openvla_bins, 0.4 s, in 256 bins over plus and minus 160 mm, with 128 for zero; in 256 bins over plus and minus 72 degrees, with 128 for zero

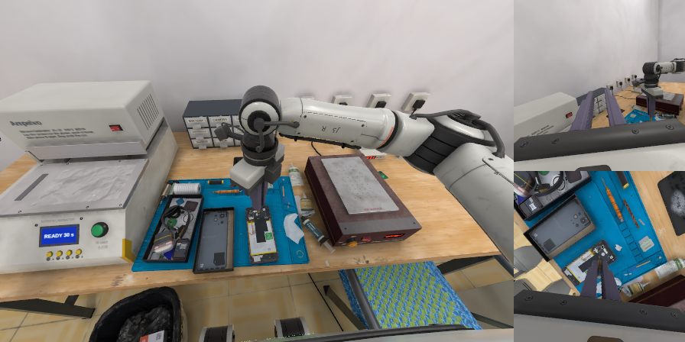R 5 85 456, 0 70 72, 61 -57 56, 9. L -370 -52 226, 62 -57 54, 79 44 -43, 24. Base. Head -5 46. Camera 480, 0 -70 -72

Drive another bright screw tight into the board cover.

128 128 128 128 65 63 0 128 128 128 128 128 128 48 128 128 128 128 128
